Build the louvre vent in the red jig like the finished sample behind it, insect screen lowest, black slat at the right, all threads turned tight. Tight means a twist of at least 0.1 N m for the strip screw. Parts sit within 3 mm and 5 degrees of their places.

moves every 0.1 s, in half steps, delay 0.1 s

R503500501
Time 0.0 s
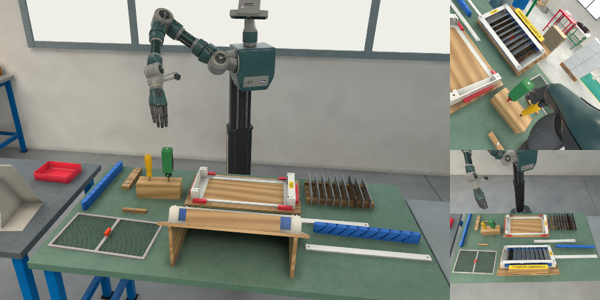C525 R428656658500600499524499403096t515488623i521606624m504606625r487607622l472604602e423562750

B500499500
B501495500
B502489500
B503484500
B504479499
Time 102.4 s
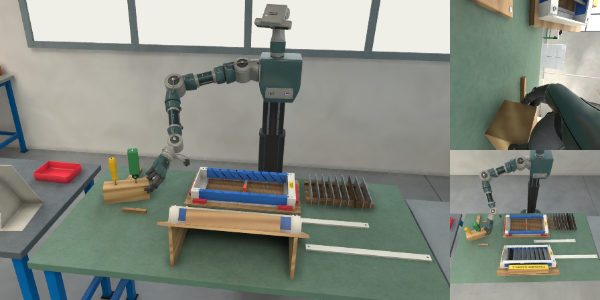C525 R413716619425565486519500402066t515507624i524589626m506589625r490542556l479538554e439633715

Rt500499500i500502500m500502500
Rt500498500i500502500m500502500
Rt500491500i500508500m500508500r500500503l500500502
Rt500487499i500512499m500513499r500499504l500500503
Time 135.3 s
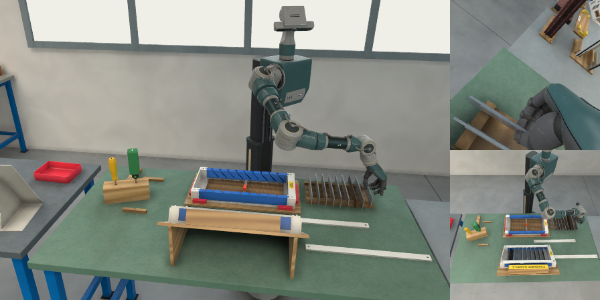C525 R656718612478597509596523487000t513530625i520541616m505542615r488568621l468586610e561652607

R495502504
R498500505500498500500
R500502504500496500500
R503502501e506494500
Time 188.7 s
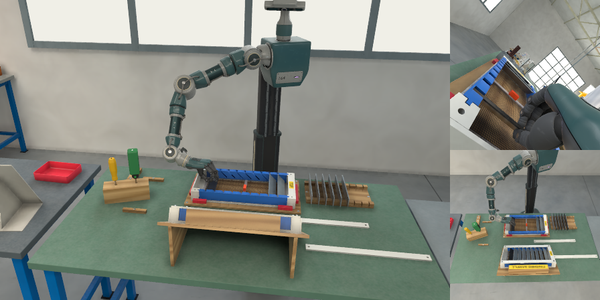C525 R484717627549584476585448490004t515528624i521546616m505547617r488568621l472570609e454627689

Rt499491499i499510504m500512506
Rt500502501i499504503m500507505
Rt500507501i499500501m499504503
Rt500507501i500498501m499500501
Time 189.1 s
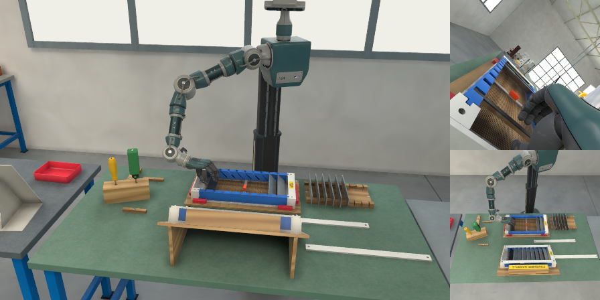C525 R484717627549584476585448490028t513517624i521558623m505560625r488568621l472570609e454627689

Ri500500501
Rt500502500
Ri500502502
Ri500502502
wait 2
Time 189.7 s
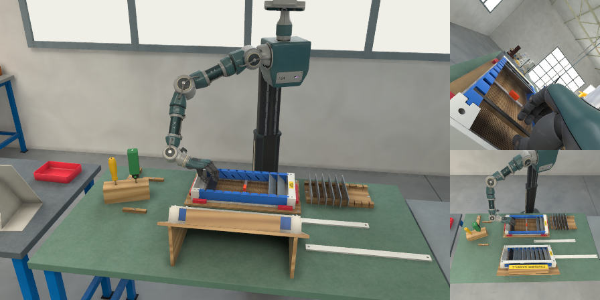C525 R484716627549584476585448490022t513523624i521559626m504560625r488568621l472570609e454627689

R491486504
R479474506
R473458508
R477450507
R485454506
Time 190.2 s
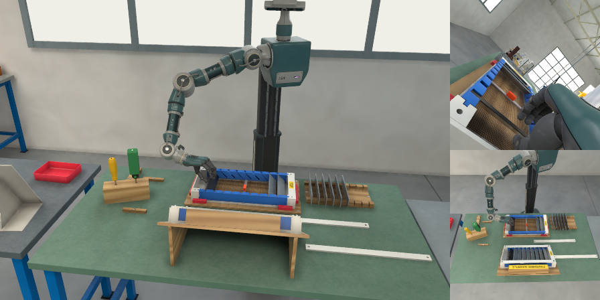C525 R480711628549584476585448490022t513523624i521559626m504560625r488568621l472570609e451620689

R493466505
R500482504
hold
R503498501
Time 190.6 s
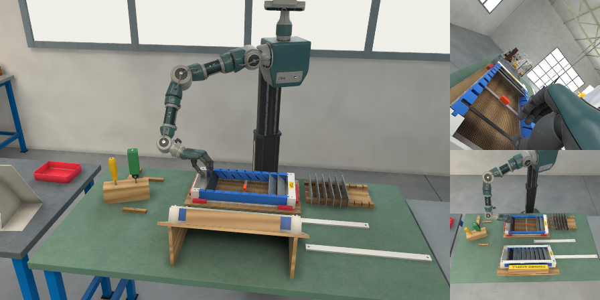C525 R478705628549584476585448490022t513523624i521559626m504560625r488568621l472570609e450616689

hold
B499501500
B495508500
B486521500
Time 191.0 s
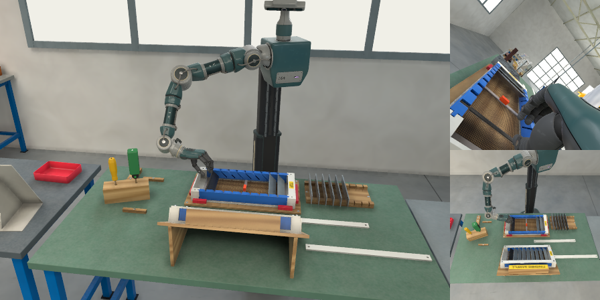C525 R478705628549584476585448490022t513523624i521559626m504560625r488568621l472570609e451616690

B478535500
B473543500
B473542500
B478533500
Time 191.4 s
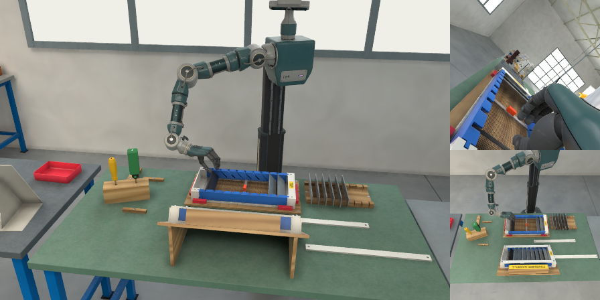C525 R490705641549584476585448490022t513523624i521559626m504560625r488568621l472570609e463615703

B488518500
hold
hold
R500502496
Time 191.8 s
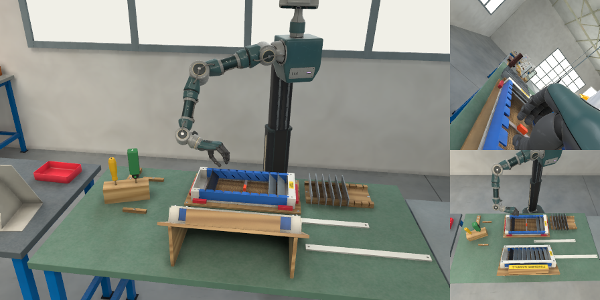C525 R495705647549584476585448490022t513523624i521559626m504560625r488568621l472570609e467617707

hold
hold
hold
hold
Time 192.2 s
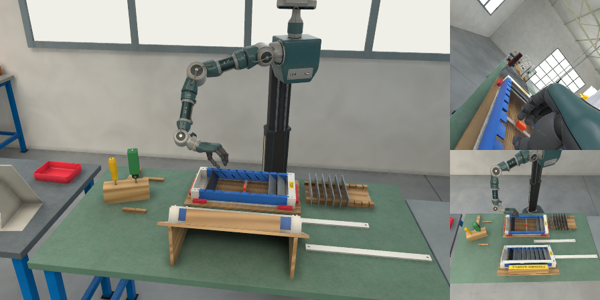C525 R495705646549584476585448490022t513523624i521559626m504560625r488568621l472570609e467616707

hold
hold
hold
R529496498502500506500
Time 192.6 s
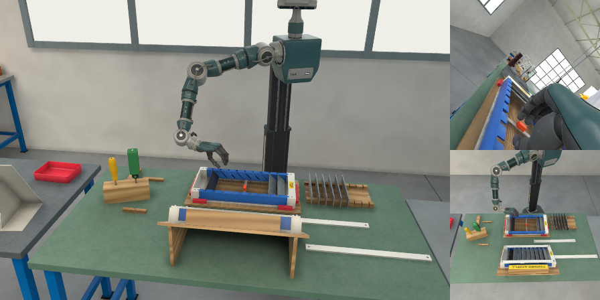C525 R495705646549584476585448490022t513523624i521559626m504560625r488568621l472570609e467616707

R559494491504500511500
R588492484504500516500
R605492478504500518500
R613490477507500519500
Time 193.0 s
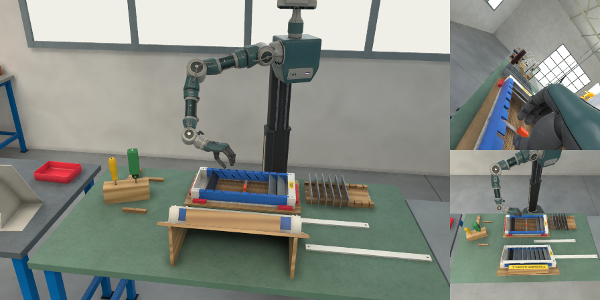C525 R507705644542588478589455489022t513522624i521559626m504560625r488568621l472570609e466611706

R613490477508500521500
R613492477508500521500
R613492477505500519500
R612492475505500519500
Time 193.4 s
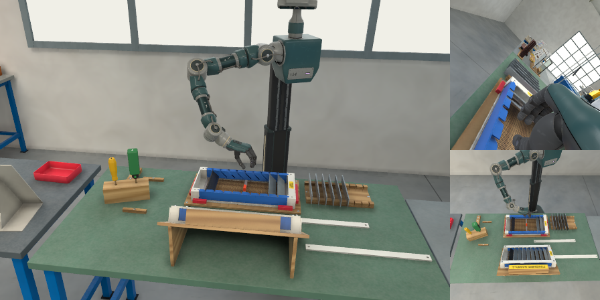C525 R530704639529594484594469487022t513523624i521559626m504560625r488568621l472570609e468615703

R612492475506502521500
R614490474508502521500
R615490476507500519500
R613492477506500521500
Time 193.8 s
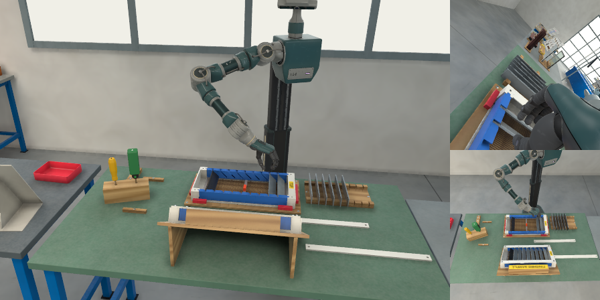C525 R553702633515598488597483485022t513523624i521559626m504560625r488568621l472570609e475623692

R613494477506502521500
R612492475506502521500
R612492475506502521500
R612492475506502521500
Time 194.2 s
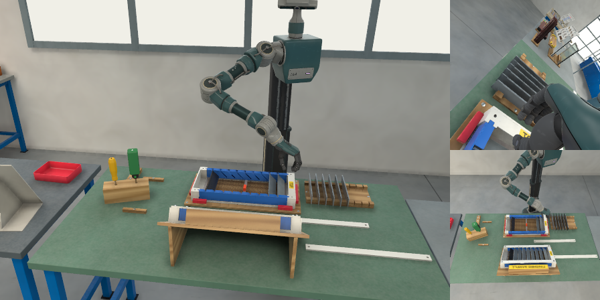C525 R575701628501600493599498485022t513523624i521559626m504560625r488568621l472570609e490631676

R613494477505500519500
R613494477505500519500
R613494477506500521500e620508432
R612492475506502521500
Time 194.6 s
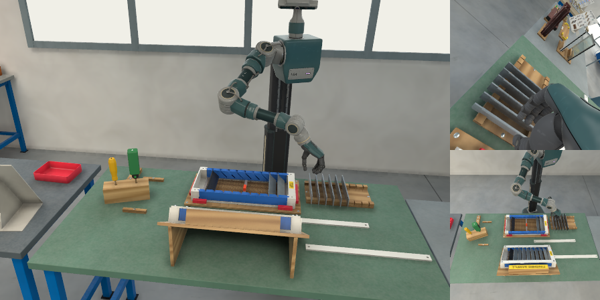C525 R598700623486599498598513485022t513523624i521559626m504560625r488568621l472570609e513636661

R612494475505500519500
R611494478505500519500
R606494480505500519500
R584494484504500516500
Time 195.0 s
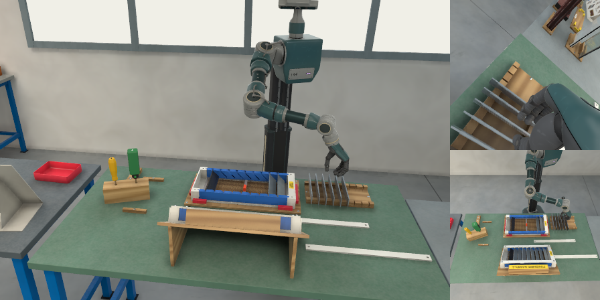C525 R620699618472596503595528485022t513523624i521559626m504560625r488568621l472570609e541635653

R558496489502500510500
R528498496
R511498500
hold
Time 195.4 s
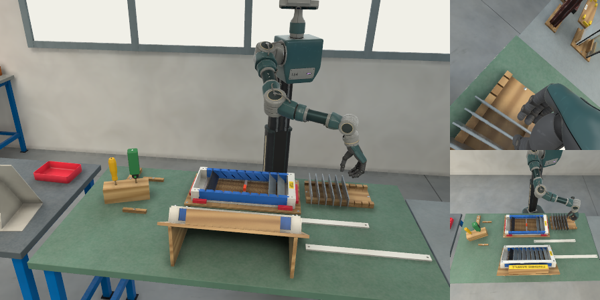C525 R630699616466594505593535486022t513523624i521559626m504560625r488568621l472570609e552633652

R501498502500500500500
hold
hold
R507518502
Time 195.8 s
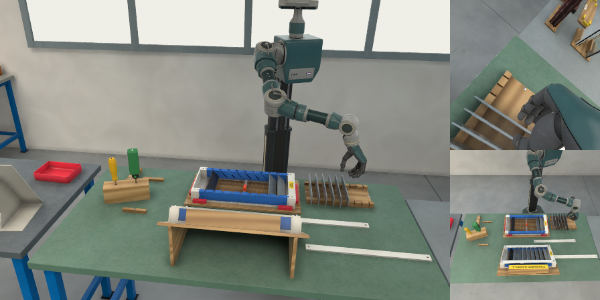C525 R630699615466594505593535486022t513523624i521559626m504560625r488568621l472570609e552633652

R511538500
R513560501
R515568499
R511566500
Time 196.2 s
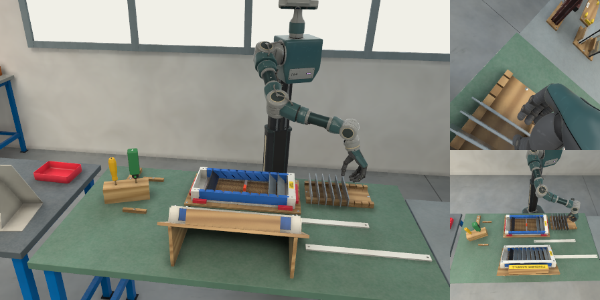C525 R632708615466594506593535486022t513523624i521559626m504560625r488568621l472570609e558637655

R505552502
R501538504
R499530503
R501518504
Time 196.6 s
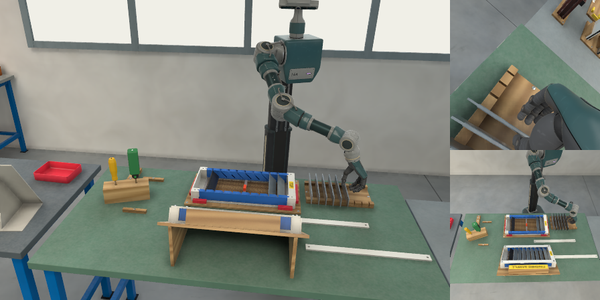C525 R633718615466594505593535486022t513523624i521559626m504560625r488568621l472570609e562641657

hold
hold
hold
hold
hold
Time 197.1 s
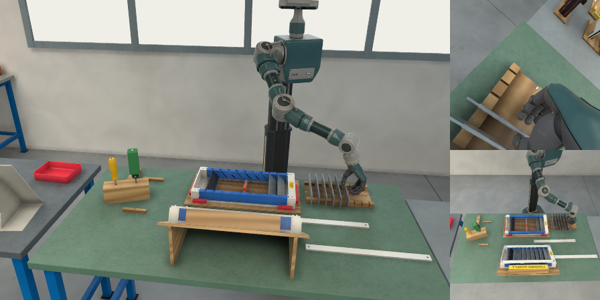C525 R633720615466594505593535486022t513523624i521559626m504560625r488568621l472570609e562641657

R499498503
hold
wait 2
Rt501509500i500492498m500492498
Rt501512500i500487495m501487493
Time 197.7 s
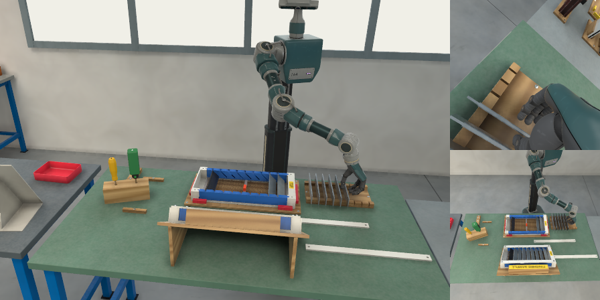C525 R633720615466594505593535486019t514524624i521558625m504558625r488568621l472570609e562641657

Rt501510500m501488493
Ri499493496m501491494
Rt501506500i499495497m500494495
Rt501509499i499495496m500493494
